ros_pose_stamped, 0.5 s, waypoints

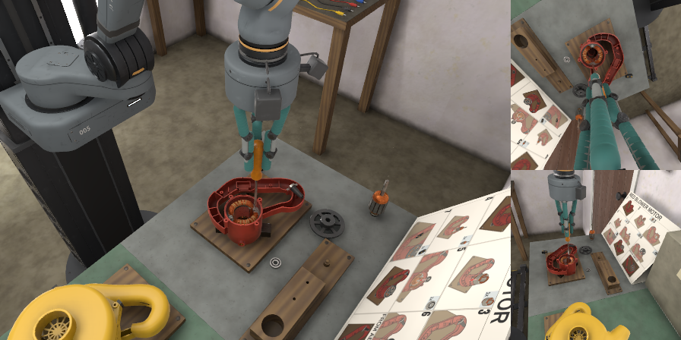R 543 85 212, -2 0 -100, -96 -29 2, 18. Camera 825 -267 670, -43 53 -73, 77 64 2
pose: {position: {x: 0.5430, y: 0.0845, z: 0.2123}, orientation: {x: 0.803, y: -0.596, z: -0.008, w: 0.007}}
gripper: {position: 0.0177}

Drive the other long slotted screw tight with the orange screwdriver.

pose: {position: {x: 0.5371, y: 0.0705, z: 0.2247}, orientation: {x: 0.980, y: -0.199, z: -0.006, w: 0.001}}
gripper: {position: 0.0099}
